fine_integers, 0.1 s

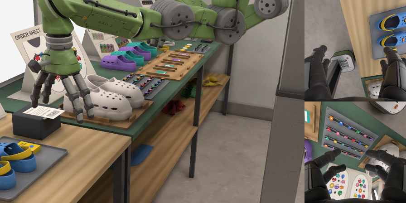R 465 -252 186, 20 10 -97, -46 89 -1, 54, tips 18 -40 143, 18 30 132, -18 30 132, -18 -30 132. L 414 594 227, 0 0 -100, 97 -26 0, 126, tips 18 74 147, 18 -74 147, -18 -74 147, -18 74 147. Base. Camera -87 1448 626, 28 -89 -36, -95 -32 4
46473,-25224,18594,-6934,28356,695,5360,1842,-3998,14280,1842,2962,13161,-1842,2963,13161,-1842,-2961,13161,41411,59360,22719,24924,19064,-52,12610,1842,7400,14657,1842,-7408,14654,-1842,-7408,14654,-1842,7408,14653,0,0,0

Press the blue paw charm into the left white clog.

46389,-26020,17757,-8322,28100,789,3508,1842,-2898,13080,1842,1962,13061,-1842,1963,13061,-1842,-1961,13061,41410,59356,22720,24925,19067,-50,12610,1842,7401,14657,1842,-7408,14653,-1842,-7408,14653,-1842,7409,14653,-10,-10,-1
